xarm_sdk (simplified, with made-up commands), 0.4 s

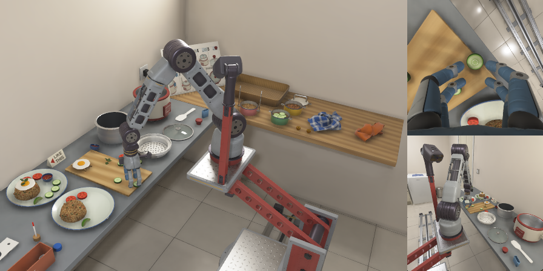R 556 369 44, 0 1 -100, -77 64 1, 38, tips 18 -27 147, 18 27 147, -18 27 146, -18 -27 146. Base. Camera -320 1442 1183, 37 -75 -55, -88 -47 4
arm.set_servo_cartesian([556.1, 369.3, 43.9, 179.6, 0.3, -129.4])
arm.set_gripper_position(258)
arm.move_thumb(18.2, -27.1, 146.5)
arm.move_index(18.4, 27.2, 146.7)
arm.move_middle(-18.4, 27.3, 146.3)
arm.move_ring(-18.4, -27.0, 146.3)
base.move(0.0, 0.0, 0.0)

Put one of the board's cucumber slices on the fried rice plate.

arm.set_servo_cartesian([556.7, 370.1, 25.1, 179.6, 0.3, -129.4])
arm.move_thumb(18.2, -27.9, 147.0)
arm.move_index(18.4, 26.7, 146.7)
arm.move_middle(-18.4, 27.4, 146.2)
arm.move_ring(-18.4, -27.1, 146.3)
